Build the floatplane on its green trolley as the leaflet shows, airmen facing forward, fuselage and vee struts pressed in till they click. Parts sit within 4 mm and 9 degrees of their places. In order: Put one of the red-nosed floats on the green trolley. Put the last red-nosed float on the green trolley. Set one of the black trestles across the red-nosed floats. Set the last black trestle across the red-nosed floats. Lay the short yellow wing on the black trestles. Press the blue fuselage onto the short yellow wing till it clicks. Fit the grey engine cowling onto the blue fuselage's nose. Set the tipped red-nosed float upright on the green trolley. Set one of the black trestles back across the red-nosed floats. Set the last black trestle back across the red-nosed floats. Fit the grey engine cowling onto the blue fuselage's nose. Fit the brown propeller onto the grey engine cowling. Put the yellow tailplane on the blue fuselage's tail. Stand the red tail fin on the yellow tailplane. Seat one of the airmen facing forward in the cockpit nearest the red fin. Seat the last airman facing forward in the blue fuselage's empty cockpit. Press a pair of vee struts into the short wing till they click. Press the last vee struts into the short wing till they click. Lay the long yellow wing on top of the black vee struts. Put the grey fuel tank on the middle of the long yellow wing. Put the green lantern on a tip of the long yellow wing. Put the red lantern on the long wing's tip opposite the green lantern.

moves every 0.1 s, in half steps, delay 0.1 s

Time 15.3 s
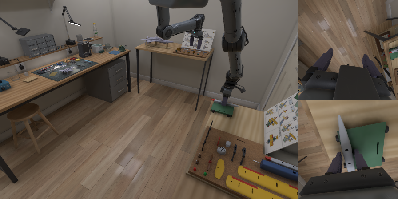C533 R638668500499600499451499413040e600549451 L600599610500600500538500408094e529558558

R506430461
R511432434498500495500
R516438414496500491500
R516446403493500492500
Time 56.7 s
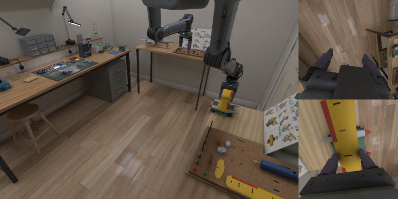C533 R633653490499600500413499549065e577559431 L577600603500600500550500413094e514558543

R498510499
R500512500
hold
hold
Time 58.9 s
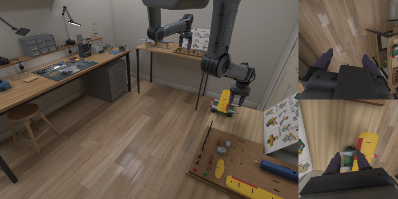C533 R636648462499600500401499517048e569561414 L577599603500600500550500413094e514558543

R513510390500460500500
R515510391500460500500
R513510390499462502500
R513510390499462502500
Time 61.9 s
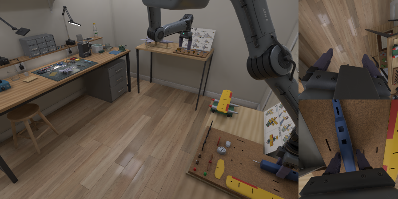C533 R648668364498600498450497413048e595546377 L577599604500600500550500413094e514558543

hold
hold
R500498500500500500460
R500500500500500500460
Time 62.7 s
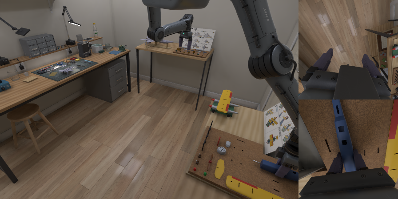C533 R648669364498600497450497413033e597546378 L577600603500600500550500413094e514558543

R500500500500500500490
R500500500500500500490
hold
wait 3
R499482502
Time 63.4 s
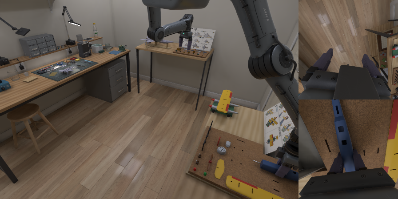C533 R648669364498600497450497413032e597546378 L577600603500600500550500413094e514558543

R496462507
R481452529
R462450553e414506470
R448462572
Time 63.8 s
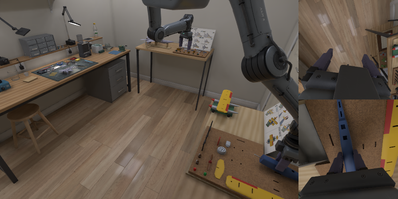C533 R646660368498600497450496413033e588545372 L577600603500600500550500413094e514558543

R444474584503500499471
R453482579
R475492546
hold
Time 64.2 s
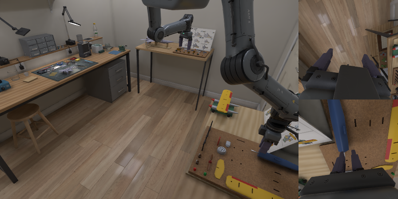C533 R635654385499600498450497413021e570547370 L577599604500600500550500413094e514558543

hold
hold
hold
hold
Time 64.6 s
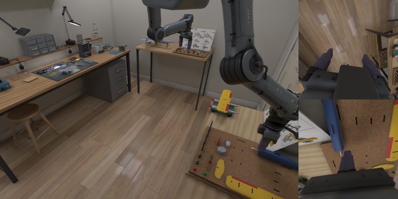C533 R635654385498600498450498413000e571547370 L577600604500600500550500413094e514558543

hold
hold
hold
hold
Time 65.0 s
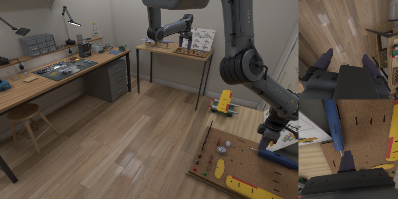C533 R635654385498600498450498413000e571547370 L577600603500600500550500413094e514558543

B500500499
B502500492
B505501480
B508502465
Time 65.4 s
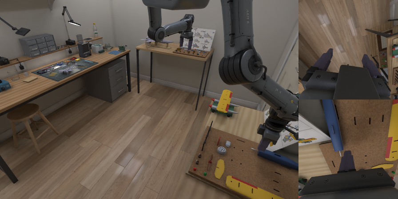C533 R633655383498600498448498415000e569547369 L581600603500600500548500412094e517558544

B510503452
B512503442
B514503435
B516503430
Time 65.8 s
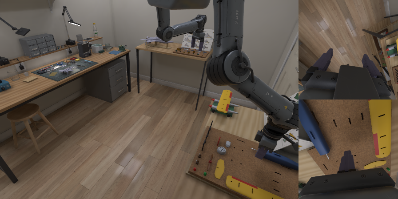C533 R624655371498600499436498423000e560547368 L604600597500600500534500406094e529558547

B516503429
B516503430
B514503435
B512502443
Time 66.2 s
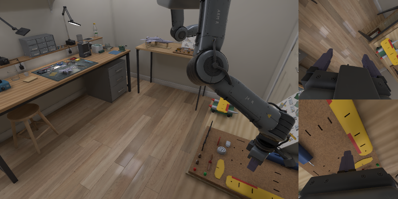C533 R607654357498600499421498439000e544547368 L637600581500600500513500401094e552558549

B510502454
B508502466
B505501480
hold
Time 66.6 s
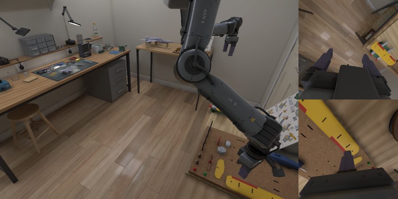C533 R596654350498600499414498450000e533547369 L654599569500600500500500400094e568558548

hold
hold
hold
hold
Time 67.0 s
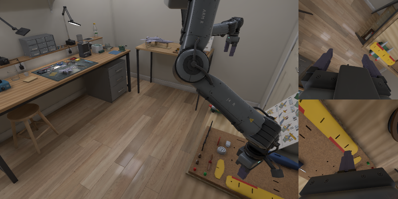C533 R595655350498600499413498450000e532547370 L655600568500600500500500400094e570558548

R512500508498496495540
R527500518492492489540
R545500531487488482540
R563500543483484476540
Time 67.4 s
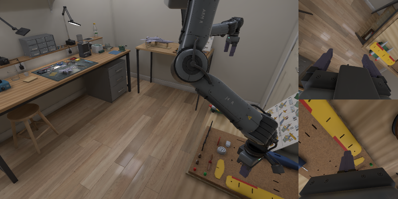C533 R600655353504600495416500446000e531547370 L655600568500600500500500400094e570558548

R575500551479482471540
R586498557474480467535e504504504
R588496560472478466500e518510509
R587496562470478467500e534518513
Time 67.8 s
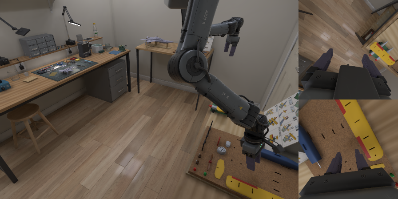C533 R617654364527594481425508434048e530547370 L655600568500600500500500400094e570558548

R587496559469480469500e548526524
R585494558468482470500e558530540
R581492557467482472500e563532552
R573494550468484475500
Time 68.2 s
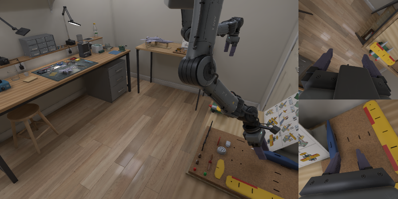C533 R636653378551579466438506422048e540552376 L655599568500600500500500400094e570558548

R557498538476490481500
R540504527484494487500
R521508515490496493500
R508510506496498496500
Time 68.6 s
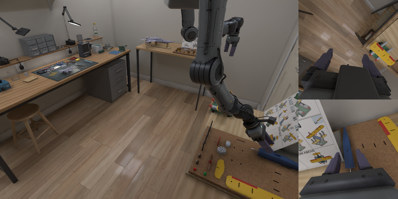C533 R647654386564565458445500416048e553558389 L655599568500600500500500400094e570558548

hold
hold
hold
R498514499
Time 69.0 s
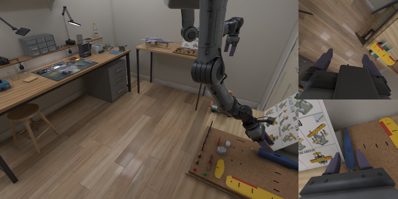C533 R647654386564564458445500416048e554558390 L655600568500600500500500400094e570558548

R498528499
R499534502
R500538500
R499538502
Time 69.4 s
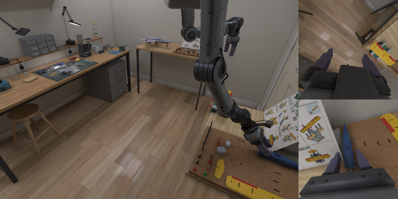C533 R647662386564564458445500416048e559559396 L655600568500600500500500400094e570558548

R501532503
R500524500
R498514499
R500506500
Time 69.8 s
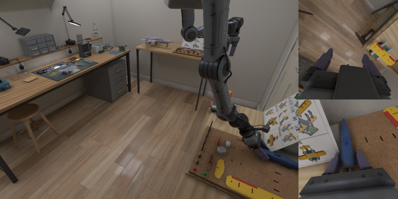C533 R647667386564564458445500416048e563559401 L655599568500600500500500400094e570558548

hold
R500500500
R500500500502500501460
R498500499500500500460
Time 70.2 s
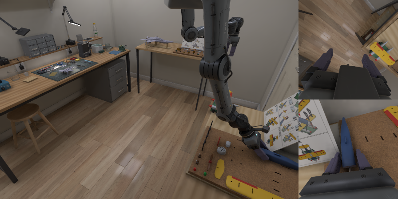C533 R647667386564564458445500416048e564559402 L655600568500600500500500400094e570558548

R499500497499500502460
R499502502500500500460
R500500500500500500490
R500500500500500500490
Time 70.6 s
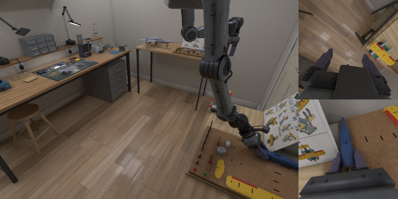C533 R647668386564564458445500416037e564559402 L655600568500600500500500400094e570558548

R500500500500500500490
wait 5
R500500500500500500512
hold
hold
hold
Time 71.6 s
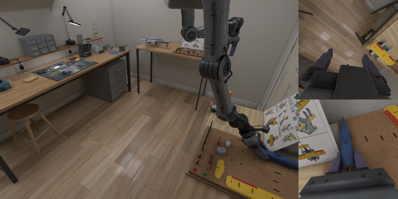C533 R647668386564565458445500416041e564559401 L655600568500600500500500400094e570558548

hold
hold
R500492500
R500480500
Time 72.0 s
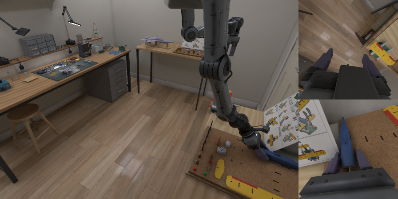C533 R647667386564565458445500416049e564559401 L655600568500600500500500400094e570558548

R499472497
R501466498
R502464501
R500464500
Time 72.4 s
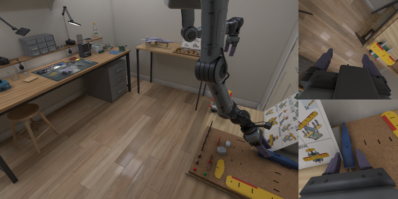C533 R647661386564565458445500416049e558559395 L655600568500600500500500400094e570558548

R500470500
R500480500
R502488501
hold
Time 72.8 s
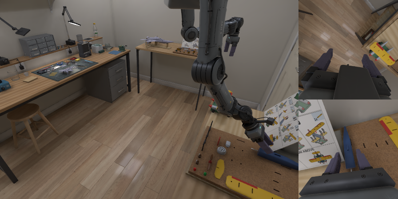C533 R647655386564565458445500416049e554558390 L655600568500600500500500400094e570558548

hold
hold
R500514500
R500528500500498500500
R502534501
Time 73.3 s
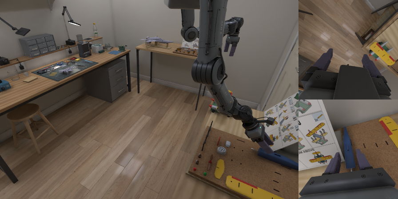C533 R647656386564565458445500416049e554558390 L655600568500600500500500400094e570558548

R500536500
R499536502
R499532502501498498500
R500524500
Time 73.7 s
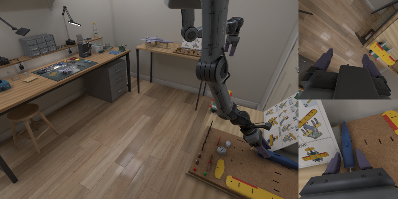C533 R647664386564564459446500416049e560559397 L655600568500600500500500400094e570558548

R498516499
hold
R500502500
R500502500501500503460
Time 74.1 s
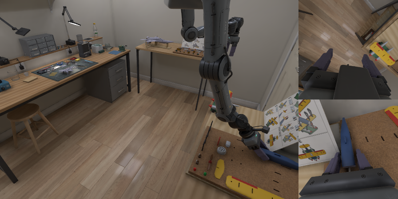C533 R647667386566564460447501415049e564559401 L655600568500600500500500400094e570558548

R500500500500500500460
R498500499500500500460
hold
R501500498500500500462
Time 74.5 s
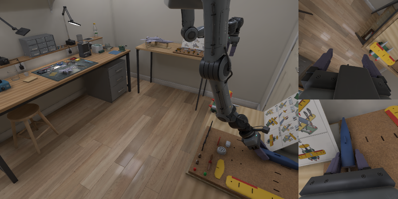C533 R647668386565564460447501415038e564559400 L655600568500600500500500400094e570558548

hold
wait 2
R500500500500500500512
hold
hold
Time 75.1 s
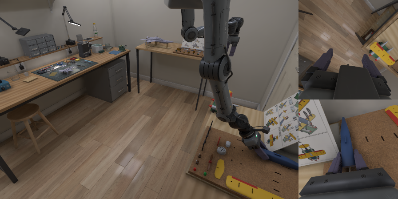C533 R647668386565564460447501415037e564559400 L655600568500600500500500400094e570558548

hold
hold
hold
R500492500
R500480500
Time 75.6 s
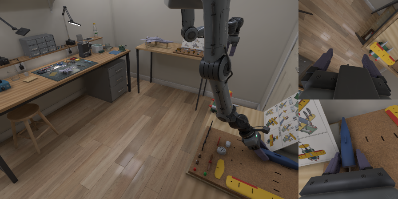C533 R647668386565564460447501415049e564559400 L655600568500600500500500400094e570558548

R498470499
R500464500
R500464500
R500466500
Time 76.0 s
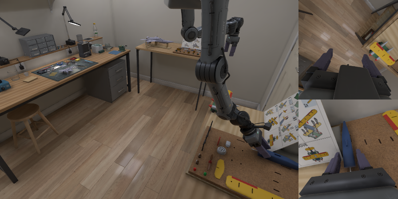C533 R647661386565565460447501415049e556558392 L655600568500600500500500400094e570558548

R503470499
R501480498
R502488501
R500496500
